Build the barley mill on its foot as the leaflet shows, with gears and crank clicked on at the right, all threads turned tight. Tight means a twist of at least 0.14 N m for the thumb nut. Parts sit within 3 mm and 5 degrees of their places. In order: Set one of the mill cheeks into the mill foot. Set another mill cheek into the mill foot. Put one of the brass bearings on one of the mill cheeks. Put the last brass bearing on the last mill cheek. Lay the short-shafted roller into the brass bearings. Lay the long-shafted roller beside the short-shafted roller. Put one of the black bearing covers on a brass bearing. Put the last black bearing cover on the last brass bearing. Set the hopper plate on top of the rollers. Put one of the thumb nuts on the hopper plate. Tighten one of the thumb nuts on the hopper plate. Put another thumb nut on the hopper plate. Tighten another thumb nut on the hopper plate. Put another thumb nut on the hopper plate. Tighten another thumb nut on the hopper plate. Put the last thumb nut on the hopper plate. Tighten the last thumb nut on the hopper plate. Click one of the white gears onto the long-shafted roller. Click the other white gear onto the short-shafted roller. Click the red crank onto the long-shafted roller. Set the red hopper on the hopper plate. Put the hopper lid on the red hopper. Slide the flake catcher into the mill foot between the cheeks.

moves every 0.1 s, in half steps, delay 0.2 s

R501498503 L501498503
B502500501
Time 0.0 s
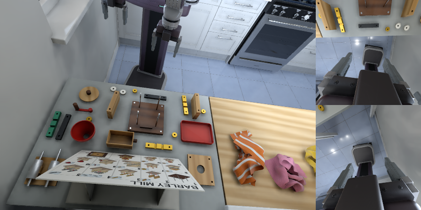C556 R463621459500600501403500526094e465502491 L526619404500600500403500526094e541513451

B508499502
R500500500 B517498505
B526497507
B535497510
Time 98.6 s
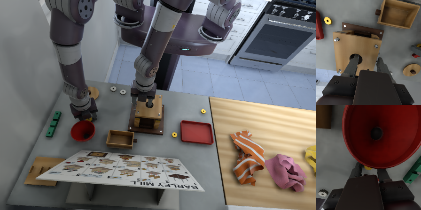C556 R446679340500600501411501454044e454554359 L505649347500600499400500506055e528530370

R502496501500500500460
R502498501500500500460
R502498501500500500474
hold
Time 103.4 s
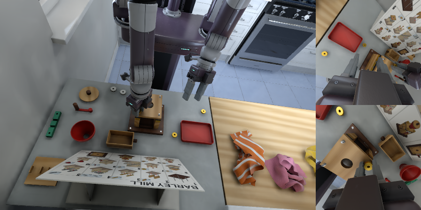C556 R502646337500600501435501424025e495526366 L553625343484586452410468471055e564506376

R500502500500608500500
R500502500500606500500
R500502500500608500500
R500502500500606500500
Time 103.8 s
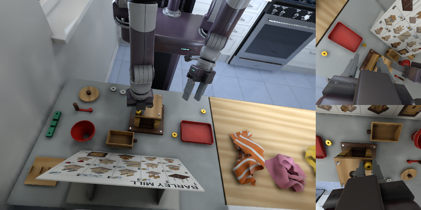C556 R502646337500600501400500490025e495526366 L553625343484586452410468471055e564506376

R500500500500606500500
R500500500500606500500
R500500500500606500500
R500500500500606500500
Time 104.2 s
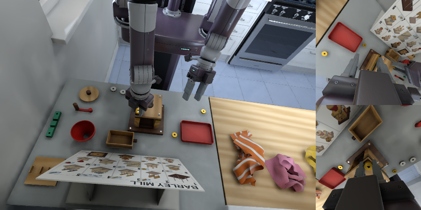C556 R502646337500600501422499562025e495526365 L553625343484586452410467471055e564506376

R500500500500608500500
R500500500500608500500
R500500500500606500500
R500500500500606500500
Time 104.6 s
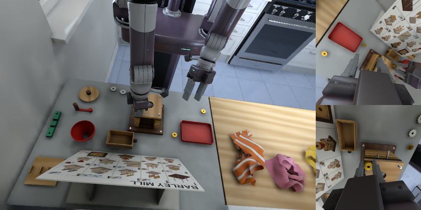C556 R502646337500600501487499599025e495526365 L553625343484586452410468471055e564506376

R499500502500604500500
R499500502500606500500
R499500502500598500500
R499500502500562500500
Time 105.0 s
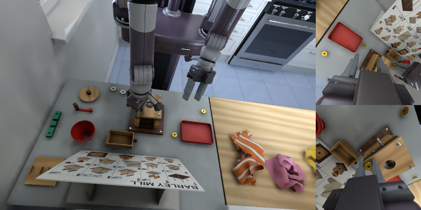C556 R502646337500600501559499581025e495526365 L553625343484586452410468471055e564506376

R501500503500526500500
hold
hold
R499500502500498500510
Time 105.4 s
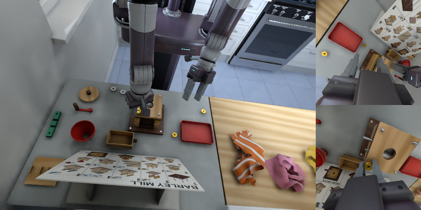C556 R502646337500600501589500545025e495526365 L553625343484586452410468471055e564506376

R499500502500498500508
hold
hold
R502498501500494500500
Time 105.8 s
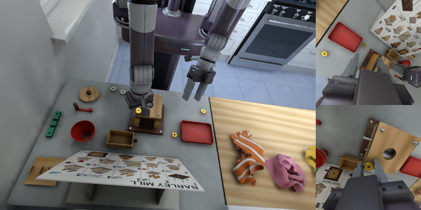C556 R502646337500600501589500545035e495526365 L553625343484586452410468471055e564506376

R502498501500456500500
R501498503500416500500
R499498502500396500500
R499498502500394500500
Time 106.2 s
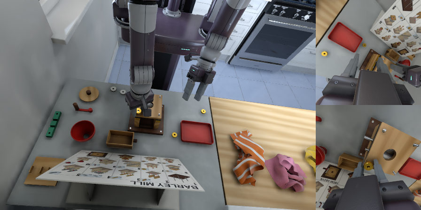C556 R502646337500600501583500556033e495526365 L553625343484586452410468471055e564506376

R499500502500392500500
R501500503500392500500
R501498503500392500500
R501498503500392500500
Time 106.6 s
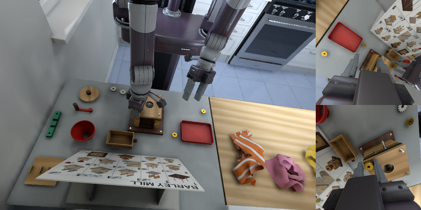C556 R502646337500600501521499598033e495526365 L553625343484586452410468471055e564506376

R500498500500390500500
R500498500500394500500
R499498502500392500500
R499498502500392500500
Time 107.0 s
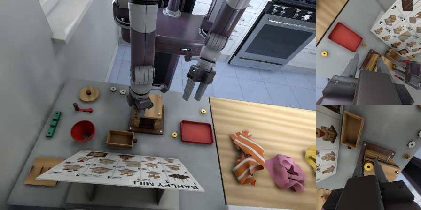C556 R502646337500600501446499584033e495526365 L553625343484586452410468471055e564506376

R499498502500394500500
R499498502500392500500
R501498503500392500500
R502498501500392500500
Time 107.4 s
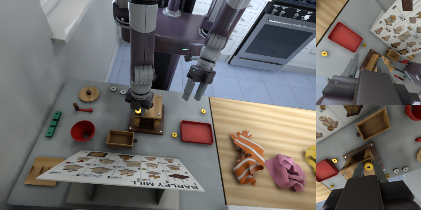C556 R502646337500600501402500521033e495526365 L553625343484586452410468471055e564506376

R500498500500392500500
R499498502500392500500
R499498502500392500500
R501498503500392500500
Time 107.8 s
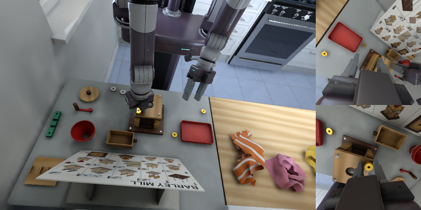C556 R502646337500600501416501446033e495526365 L553625343484586452410468471055e564506376

R501498503500392500500
R499498502500394500500
R499498502500392500500
R499500502500392500500
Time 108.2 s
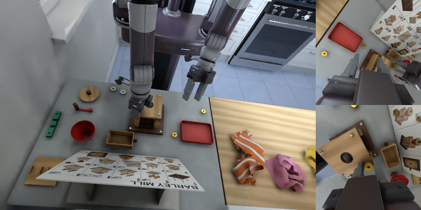C556 R502646337500600501479501402033e495526365 L553625343484586452410468471055e564506376

R501500503500392500500
R501498503498394499500
R499498502498392499500
R499498502500400500500
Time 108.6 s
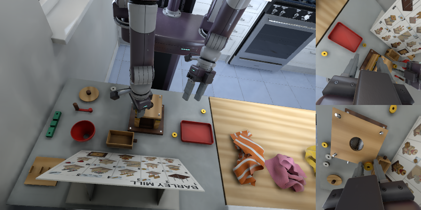C556 R502646337500600502554501416033e495526365 L553625343484586452410468471055e564506376

R500498500500436500500
R502498501500476500500
hold
R499498502500500500467
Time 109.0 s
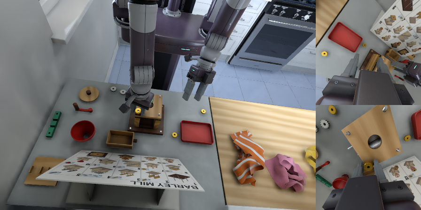C556 R502646337500600501594501467033e495526365 L553625343484586452410468471055e564506376

hold
hold
hold
hold
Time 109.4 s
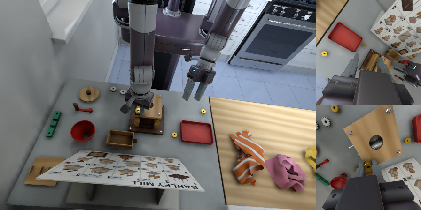C556 R502646337500600502595501469024e495526365 L553625343484586452410468471055e564506376

hold
R500498500498544499500
R500498500498588499500
R500498500497606501500
R500498500499608502500
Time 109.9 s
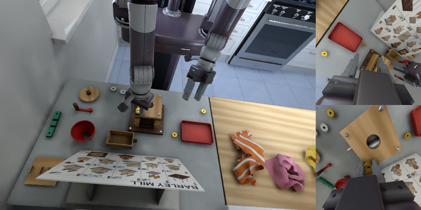C556 R502646337500600502586501450024e495526365 L553625343484586452410468471055e564506376

R500498500500610500500
R500498500498608499500
R500498500500608500500
R500498500500608500500
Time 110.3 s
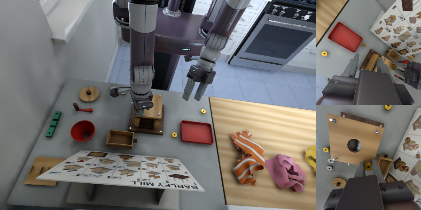C556 R502646337500600501526501403024e495526365 L553625343484586452410468471055e564506376

R499498502500608500500
R499498502500608500500
R501498503499608502500
R501498503500608500500
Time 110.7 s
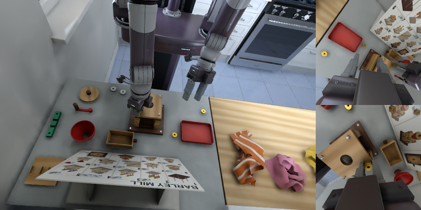C556 R502646337500600501450501413024e495526365 L553625343484586452410468471055e564506376

R501498503500608500500
R501498503500610500500
R501498503500610500500
R501498503500608500500
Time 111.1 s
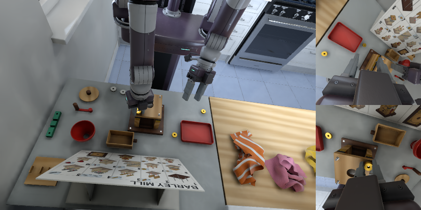C556 R502646337500600501404500474024e495526365 L553625343484586452410468471055e564506376

R501498503500608500500
R501498503500608500500
R501498503500608500500
R501498503500610500500
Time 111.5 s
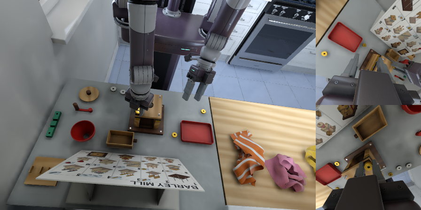C556 R502646337500600501413500550024e495526365 L553625343484586452410468471055e564506376

R502498501500610500500
R504498502500608500500
R504498502500606500500
R504498502500608500500
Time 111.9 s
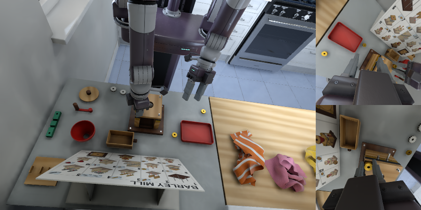C556 R502646337500600501475499597024e495526365 L553625343484586452410468471055e564506376

R502498501500608500500
R502498501500608500500
R502498501500608500500
R502498501500602500500
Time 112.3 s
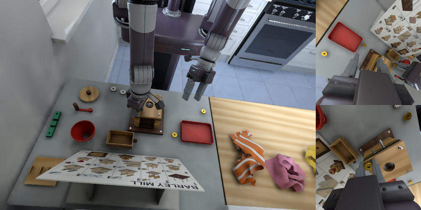C556 R502646337500600501550499587024e495526365 L553625343484586452410468471055e564506376

R502498501500564500500
R502498501500524500500
hold
hold
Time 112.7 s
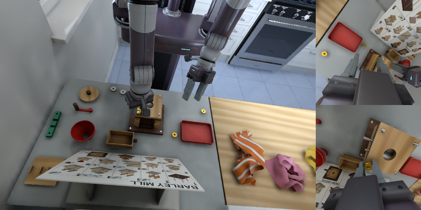C556 R502646337500600501589500545024e495526365 L553625343484586452410468471055e564506376

R502498501500500500510
R502498501500500500509
R502498501500492500500
R499498502500456500500
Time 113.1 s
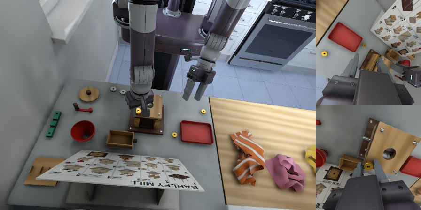C556 R502646337500600501590500544034e495526365 L553625343484586452410468471055e564506376

R499500502500416500500
R499500502500394500500
R501498503500392500500
R501498503500392500500
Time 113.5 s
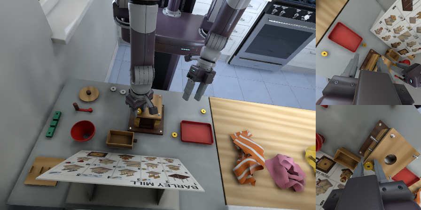C556 R502646337500600501565499576033e495526365 L553625343484586452410468471055e564506376

R499498502501392498500
R499498502501390498500
R499498502500392500500
R499500502500392500500
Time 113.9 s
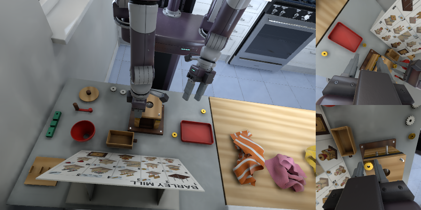C556 R502646337500600501492499600033e495526365 L553625343484586452410468471055e564506376

R501500503500392500500
R501498503500392500500
R499498502500392500500
R500498500500392500500
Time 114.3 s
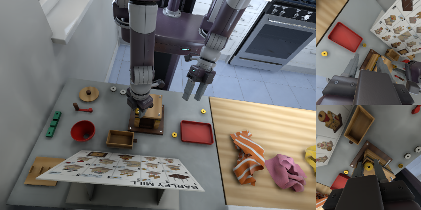C556 R502646337500600501424499565033e495526365 L553625343484586452410468471055e564506376

R500498500500394500500
R501498503500390500500
R501498503500390500500
R499498502500392500500
